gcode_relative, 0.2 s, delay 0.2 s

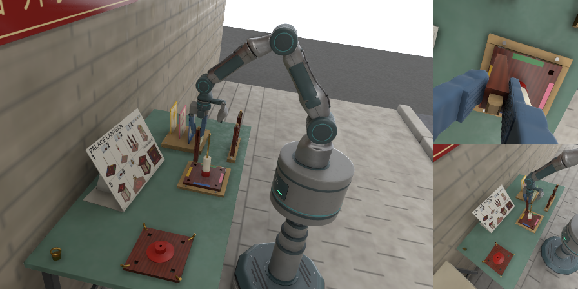R 507 -229 212, 0 0 -100, -91 41 0, 21. Base. Camera 847 1110 985, -26 -82 -51, -96 24 11

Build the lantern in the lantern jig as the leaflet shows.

G91 G1 X0.6 Y1.1 Z-4.1 A0.1 B0.0 C-0.5 S0.0
